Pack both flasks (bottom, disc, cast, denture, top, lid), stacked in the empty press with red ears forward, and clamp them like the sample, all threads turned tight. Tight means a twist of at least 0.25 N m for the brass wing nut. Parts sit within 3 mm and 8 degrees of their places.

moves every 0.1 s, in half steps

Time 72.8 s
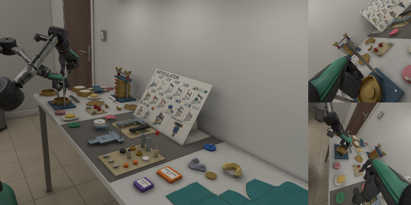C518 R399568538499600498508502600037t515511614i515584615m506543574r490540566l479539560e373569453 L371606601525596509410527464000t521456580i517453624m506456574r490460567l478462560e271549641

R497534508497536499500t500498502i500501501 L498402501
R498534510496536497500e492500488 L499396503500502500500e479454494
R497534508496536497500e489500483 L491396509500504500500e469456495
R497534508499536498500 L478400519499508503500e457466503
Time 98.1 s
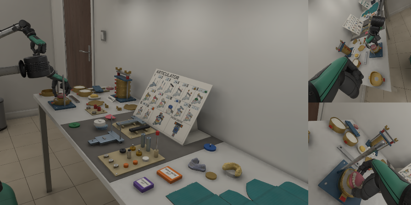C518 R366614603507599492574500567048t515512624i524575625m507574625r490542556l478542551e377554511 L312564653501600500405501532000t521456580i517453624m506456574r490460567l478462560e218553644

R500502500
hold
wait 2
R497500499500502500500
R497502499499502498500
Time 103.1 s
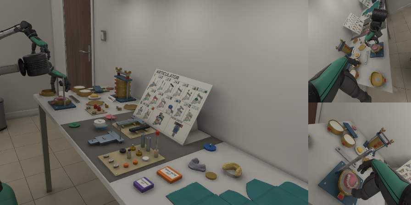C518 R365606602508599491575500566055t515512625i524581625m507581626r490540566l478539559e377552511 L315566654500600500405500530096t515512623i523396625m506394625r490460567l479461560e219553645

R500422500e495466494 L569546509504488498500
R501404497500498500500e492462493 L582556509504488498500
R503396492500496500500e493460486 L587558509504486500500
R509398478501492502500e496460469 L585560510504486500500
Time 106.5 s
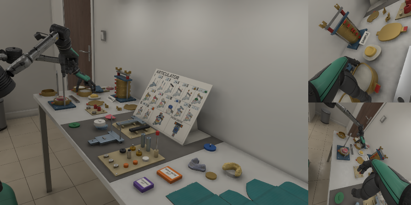C518 R399566537498600499498501600055t515512625i524581625m507581626r490540566l478539559e370557449 L386621662500600510400501493096t515512623i523396625m506395625r490460567l479461560e280564638

hold
hold
Li501499500
L498500501
hold
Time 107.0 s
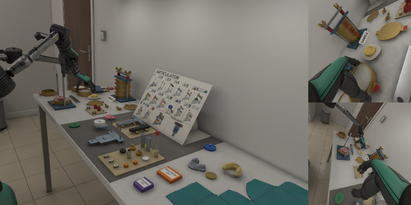C518 R399566537498600499498501600055t515512625i524581625m507581626r490540566l478539559e370557449 L386622662500600510400501493096t515512623i524394624m506395625r490460567l479461560e280564638

hold
hold
Li499501500
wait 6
Lt500491501i500508501m500504500
Lt500490501i500509501m500505500
Lt500491501i500503501m500505500
Lt500498501m500505500
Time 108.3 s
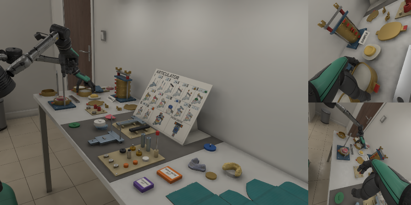C518 R399566537498600499498501600055t515512625i524581625m507581626r490540566l478539559e370557449 L386622662500600510400501493092t516506624i524398624m506399625r490460567l479461560e280564638

Lm500505500
Li500503501m500505500
Lt500495501i500503501m500501500
Lt500482502i500509502m500505500r500500498l500500498
Lt500470502i499515503m500511500r500500497
Lt501464501i499518503m500515500l501500497
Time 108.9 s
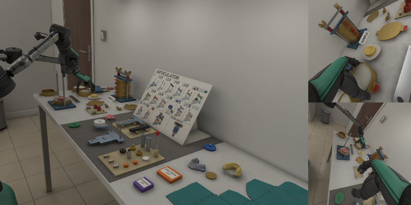C518 R399566537498600499498501600055t515512625i524581625m507581626r490540566l478539559e370557449 L386621662500600510400501493089t515505624i524398625m506403625r490460565l478461558e280564638

R500500500 Li499518503r500500497
Lt501466500i499519502m500516499r500500497l501499497
hold
Lt502466500r500500497l500500498
Li498518503l500500498
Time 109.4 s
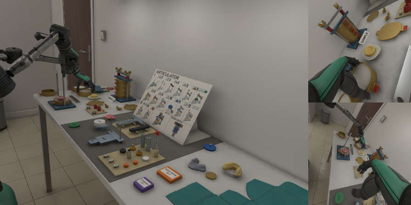C518 R399566537498600499498501600055t515512625i524581625m507581626r490540566l478539559e370557449 L386622662500600510400501493088t515504624i525399625m506404625r490460561l479460555e280564638

L498494496r500499497
L497482490r500499497l500499498
L493462481
L489434468e478458511
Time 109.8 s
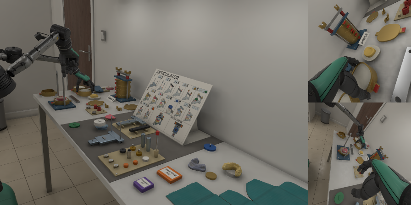C518 R399566537498600498498502600055t515512625i524581625m507581626r490540566l478539559e370557449 L385619660500600509400500493088t516504624i524399625m506404625r490459558l478459552e279562639

L485410456r500499499l500499498e473446509
L483400448e474446506
L483400446e477450502
L483402446r500499499e479452499
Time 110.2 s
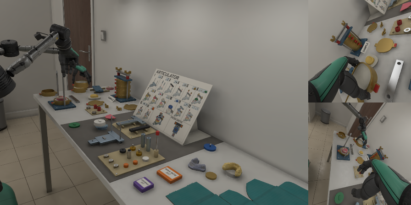C518 R399566537498600499498501600055t515512625i524581625m507581626r490540566l478539559e370557449 L382601650500600510400501493088t516504625i524399625m506404625r490458557l478458551e273552641

L482400449e480452496
L482402449500500500500e486454494
L483400446e488456490
L481402443e491454487
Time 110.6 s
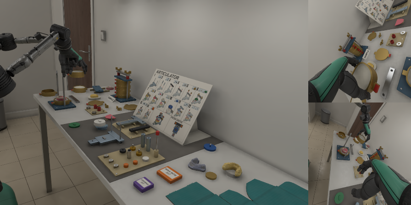C518 R399566537498600498498501600055t515512625i524581625m507581626r490540566l478539559e370557449 L378581639501599510400501493088t516504625i524399625m506404625r490458556l478458550e270542640

L479408439
L478414433
L473428422
L469448410500498500500
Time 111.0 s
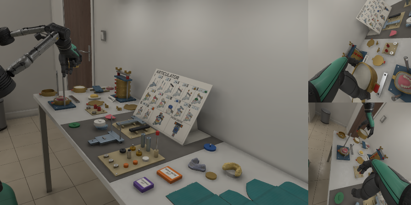C518 R399566537498600498498501600055t515512625i524581625m507581626r490540566l478539559e370557449 L374564625500599510400501493088t516504625i524399625m506404625r490458556l478458550e268534637

L468476407e488470488
L469512410e488482495
L472548425e492496502
L482580449e495512509
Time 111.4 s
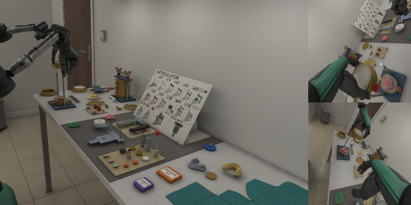C518 R399566537498600499498501600055t515512625i524581625m507581626r490540566l478539559e370557449 L367566606501599511400501492088t516504625i524399625m506404625r490458556l478458550e266530635

L489598472e500524513
L495606489e505532515
L498602496e507534514
L497600499e508532512
